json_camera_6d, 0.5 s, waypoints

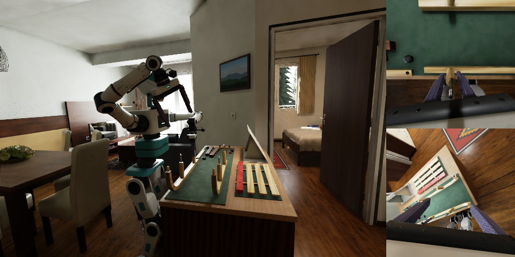R -65 -54 835, 37 85 37, -72 52 -47, 128. L 5 204 1401, 5 99 14, -12 14 -98, 40. Base. Camera 504, -5 -99 -14
{"right": {"position": [-0.065, -0.054, 0.835], "rotation": [0.590, 0.095, -0.802, -0.716, 0.520, -0.466], "gripper": 0.128}, "left": {"position": [0.005, 0.204, 1.401], "rotation": [0.991, -0.030, -0.127, -0.121, 0.141, -0.983], "gripper": 0.040}, "base": [0.000, 0.000, 0.000]}

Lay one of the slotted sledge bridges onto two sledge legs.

{"right": {"position": [-0.066, -0.054, 0.835], "rotation": [0.590, 0.094, -0.802, -0.716, 0.520, -0.465], "gripper": 0.128}, "left": {"position": [-0.004, 0.096, 1.376], "rotation": [0.998, -0.035, -0.053, -0.048, 0.139, -0.989], "gripper": 0.040}, "base": [0.000, 0.000, 0.000]}
